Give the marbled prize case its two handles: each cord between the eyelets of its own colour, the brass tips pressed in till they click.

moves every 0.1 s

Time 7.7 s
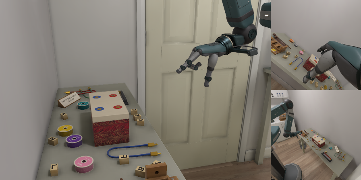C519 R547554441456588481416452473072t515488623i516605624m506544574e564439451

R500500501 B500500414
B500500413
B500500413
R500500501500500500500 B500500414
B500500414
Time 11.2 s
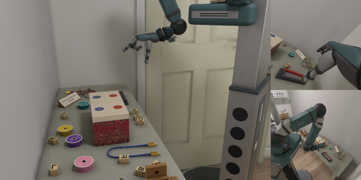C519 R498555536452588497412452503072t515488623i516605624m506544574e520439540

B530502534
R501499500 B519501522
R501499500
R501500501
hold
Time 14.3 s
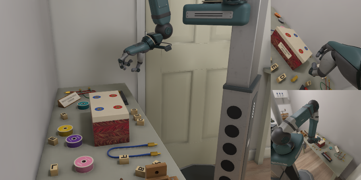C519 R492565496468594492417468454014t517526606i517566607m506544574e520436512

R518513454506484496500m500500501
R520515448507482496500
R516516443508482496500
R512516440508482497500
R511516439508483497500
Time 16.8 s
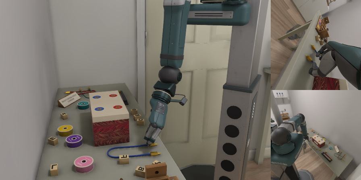C519 R509606428456590503494500400015t517526606i517567607m506544575e542471473

R505516499501494505500
R502513499500498501500
R501508499
R501505500500500500500
hold
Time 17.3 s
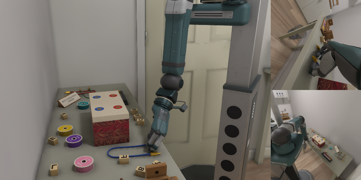C519 R510611428453588501497500400014t517526606i517567607m506544575e543477473

hold
R501500501t501503500i500498501
R501499501t501505500i500496501
R500499501
R500499501i500495500
Rt500502500i501495500
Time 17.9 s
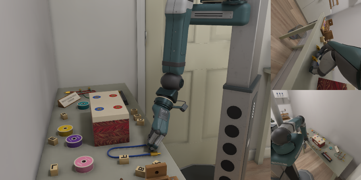C519 R510610428453588501497500400008t518530606i518563608m506544575e543476473

hold
R500500500498504497500i501497499
R499500501496510492500t500507497i501492496m500500497
R498500501492518486500t501513494i502487493
R498499501489524482500t501510495i501490495m500500497
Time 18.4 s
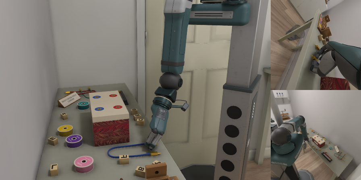C519 R510611428464593502483495402001t518534605i519557606m506544572e542476473

R498499501488527480500t501505498i501494498m500500497
R498500502487528479500t501503498i501495498m500500497
R498500502487528479500t500502499i501497499m500500497
R498501502487528479500t500501500m500500497
R498501502487528480500t499500500i500499499m500500497
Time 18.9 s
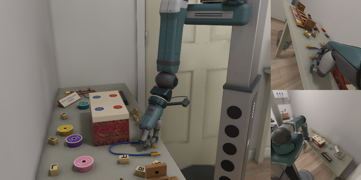C519 R511611428499599488435490425001t518535605i519557607m506544568e540476475

R499501503488527480500t500499500
R500501503490522484500i500500499m500500499
R500501502493516489500t500499500m500500502
R499500501496508494500m500500503
Ri500499500
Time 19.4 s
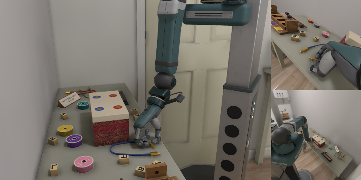C519 R511611429516594470412500453002t518533606i519557607m506544568e538477476

hold
R500500500500500500500t500501500
Ri500499500
hold
hold
Rt500498500i500501500
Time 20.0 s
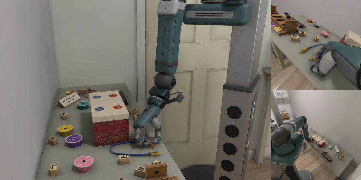C519 R511611429516594470412500453002t518534606i519557607m506544569e538477476

R500500501
R499500502
hold
Rt500501500
hold
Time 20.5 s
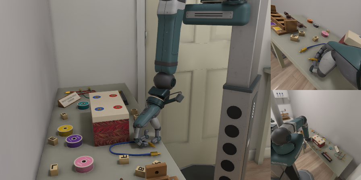C519 R511611429516594470412500453004t518532606i519558607m506544569e538477477

hold
Rt500500501i500496501m500500505
hold
Rt500502500i500499500
Rt500504498i500499498m499500500
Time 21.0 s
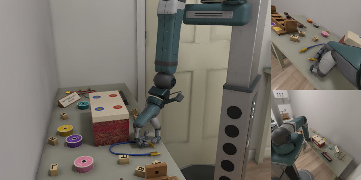C519 R511611429516594470412500453003t518532607i519556608m506544573e538476477

Rm500500498
R500500500t500506498i501496498m500500497
Rt500506498i501495498m500500497
Rm500500497
Rt500506497i501494497m500500497
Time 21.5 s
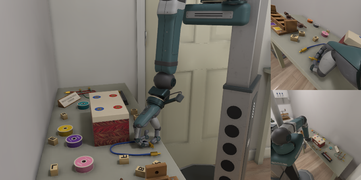C519 R511611429516594470412500453001t518534606i519557607m506544570e538477477

Ri501495498m500500497
Rt500505498i501496498m500500497
Rm500500497
Rm500500497
R500500500500499501500m500500497
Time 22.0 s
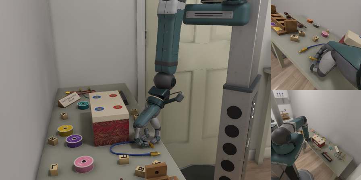C519 R511611429516594470412500453001t518535607i519557608m506544565e538477477

R500499499505492504500
R501498499511484507500
R501492498512483508500m500501499
R501485498509486506500
R503477498508486507500
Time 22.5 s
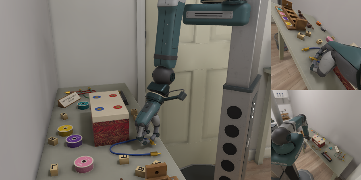C519 R511607429510599489426500433001t518535607i519557607m506545563e539472476

R505471498510481509500
R508468496513472514500
R511468495517463518500t500505497i500495498
R512467495519457520500i500496498
R513466496519455521500t500506497i501495498
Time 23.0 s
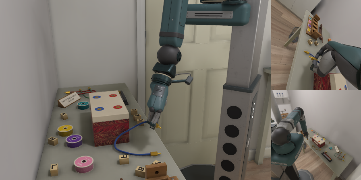C519 R514590428478597513477508403001t518535606i518557608m506545563e544454475

R514465496519454521500t500507497i501494497
R514465496518453521500t500508496i501493496
R514466497518453521500i501491495
R513467498516453520500t500509495i502490494
R511466498510459520500
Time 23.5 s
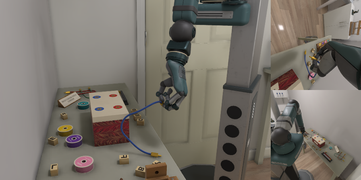C519 R520571426435576502547542422000t518536606i518557608m506545563e553437475

R508465498503468520500
R505465498491481518500t500507497i502493496
R501465497479493516500t499503498i501495497
R498465496471501513500t499505498i501494497
R497466496468505509500t500506497i501493496
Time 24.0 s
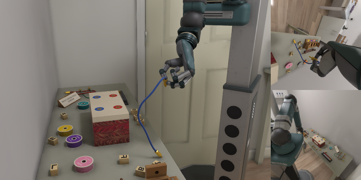C519 R521551423418548470550535421000t518535606i518557608m506545563e558427479

R497470497473505506500t500507496i501492495
R497475499481503504500t501508496i502491495
R498481499489502502500t500509495i502491494
R499487500495501501500t500510495i502490494
R499491500
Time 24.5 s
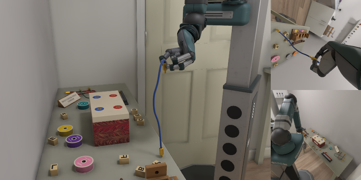C519 R520540422414536463545517412000t518535606i518557608m506545563e558426480

R499494500t500507497i502493496
Rt499503498i501495497
hold
hold
Rt500504498
